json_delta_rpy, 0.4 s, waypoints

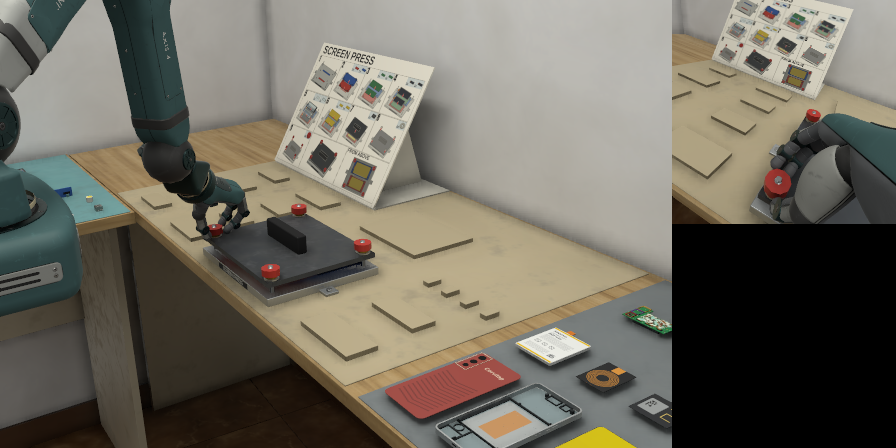R 461 319 54, -1 46 -89, 100 7 2, 25, tips 4 27 122, 25 67 125, 6 68 124. Base. Camera -46 -924 568, 48 80 -36, 85 -53 -3

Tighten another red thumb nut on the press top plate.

{"arm": {"position": {"x": -0.2, "y": 2.8, "z": 0.7}, "rotation": {"roll": -30.3, "pitch": -2.6, "yaw": 36.8}, "grip": 0.31, "thumb": {"thumb_x": 5.9, "thumb_y": -2.6, "thumb_z": 0.9}, "index": {"index_x": -0.8, "index_y": 2.1, "index_z": 0.1}, "middle": {"middle_x": -0.1, "middle_y": 2.1, "middle_z": 1.2}}}
